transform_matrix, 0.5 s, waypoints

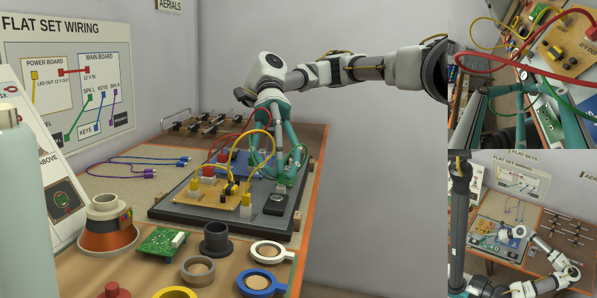R 426 49 814, -29 78 -55, 15 -53 -83, 7, tips 0 -6 200, 4 6 199, -16 4 205. Base. Camera 315 671 1042, 32 -90 -29, -94 -34 1
matrix: 0.946 0.146 -0.289 0.426 0.321 -0.535 0.782 0.049 -0.041 -0.832 -0.553 0.814; gripper: 0.007; thumb: 0.000 -0.006 0.200; index: 0.004 0.006 0.199; middle: -0.016 0.004 0.205
base: 0.000 0.000 0.000

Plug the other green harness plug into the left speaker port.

matrix: 0.946 0.146 -0.290 0.426 0.322 -0.535 0.781 0.049 -0.042 -0.832 -0.553 0.811; gripper: 0.000; thumb: 0.000 -0.007 0.197; index: 0.008 -0.003 0.199; middle: -0.003 0.000 0.201
